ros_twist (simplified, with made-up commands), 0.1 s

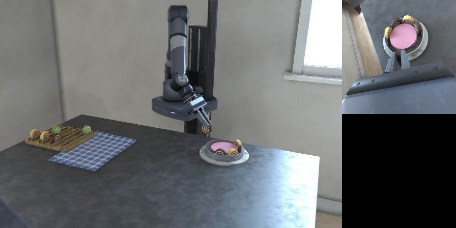R 332 428 860, -10 66 -74, 99 11 -4, 14. Base. Camera 1459 1218 1376, -71 -63 -33, -67 74 1

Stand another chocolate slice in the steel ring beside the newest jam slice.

twist: {linear: {x: -0.122, y: 0.162, z: -0.011}, angular: {x: 0.12, y: -0.10, z: 0.49}}
gripper: {position: 0.013}
cmd_vel: {linear: {x: 0.000, y: 0.000}, angular: {z: 0.00}}
